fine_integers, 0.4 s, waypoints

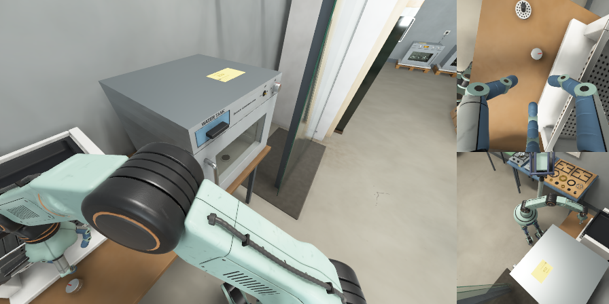R 392 494 136, -2 21 -98, 99 16 1, 57, tips 0 -37 146, 32 19 146, -32 19 146. Base. Head -32 44. Camera 51 167 672, 61 -38 -70, -53 -85 0
39151,49389,13578,-19294,-22695,-2248,5742,0,-3678,14635,3160,1853,14614,-3169,1853,14640,0,0,0,-5557,7696

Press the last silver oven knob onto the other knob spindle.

37820,55712,8673,-22241,-22286,-47,5759,0,-3701,14640,3186,1874,14621,-3195,1867,14646,-7,-2,0,-5557,7697
